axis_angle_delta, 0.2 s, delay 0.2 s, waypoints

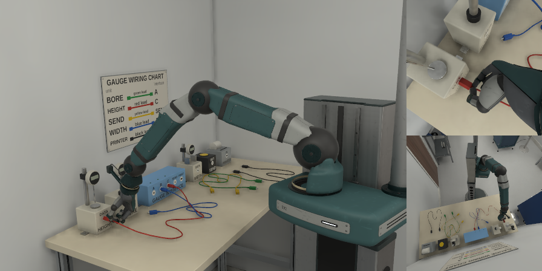R 350 -622 42, 70 -16 -70, -71 -29 -64, 0, tips 17 38 106, 19 55 108, 7 45 65. Base. Camera 931 569 626, -63 -74 -22, -76 65 -3

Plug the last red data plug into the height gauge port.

position: 0.1 -0.2 0.1; rotation: -0.90 -0.44 0.09 0.2; gripper: 0.8; thumb: 0.0 -0.8 0.1; index: -0.1 0.9 0.1; middle: -0.1 0.0 0.6
base: 0.0 0.0 0.0
